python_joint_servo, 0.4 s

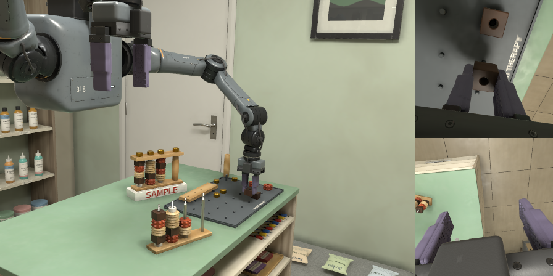R joints -30 147 25 79 -81 50 111, 511 -428 515, 0 0 -100, 0 -100 0, 94. L joints 86 58 -122 87 -55 0 25, 458 431 62, 0 0 -100, 100 -8 0, 30. Torso joints 659. Base. Camera 926 -977 563, -41 89 -20, 90 43 4
right.servo_j([-0.520, 2.561, 0.436, 1.373, -1.413, 0.864, 1.933])
right.gripper.move(0.094)
left.servo_j([1.502, 1.010, -2.123, 1.515, -0.957, -0.005, 0.431])
left.gripper.move(0.030)
torso.move(0.659)
base.move(0.000, 0.000, 0.000)

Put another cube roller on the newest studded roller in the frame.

right.servo_j([-0.521, 2.558, 0.437, 1.376, -1.411, 0.860, 1.937])
left.servo_j([1.632, 1.025, -2.075, 1.739, -1.124, -0.040, 0.554])
left.gripper.move(0.001)
torso.move(0.660)
